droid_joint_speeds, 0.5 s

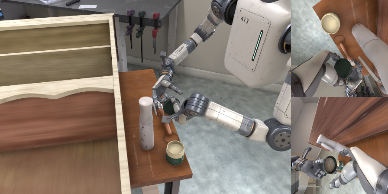R joints -25 44 -10 101 132 -38 -6, 322 -120 157, -3 100 -7, 95 1 -31, 96, tips 15 -12 123, 24 104 125, 6 106 126, -10 40 66, -21 40 60. L joints 15 16 -32 108 60 -91 139, 329 -63 166, -5 -97 -22, 20 -23 95, 64, tips 15 -7 125, 23 -88 128, 6 -84 125, -10 -43 56, -22 -42 51. Torso joints 630. Camera 686 524 772, -29 -72 -63, -92 39 -2

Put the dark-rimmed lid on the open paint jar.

[-0.18, -0.21, -0.26, 0.28, -0.45, 0.73, -0.12, 0.00, 0.000, 0.000, 0.000, 0.000, 0.000, 0.000, 0.000, 0.000, 0.000, 0.000, 0.000, 0.000, 0.000, 0.000, 0.000, 0.49, 0.09, -0.39, 0.04, -0.28, -0.41, -0.21, 0.49, 0.000, 0.000, 0.000, 0.000, 0.000, 0.000, 0.000, 0.000, 0.000, 0.000, 0.000, 0.000, 0.000, 0.000, 0.000, 0.001]
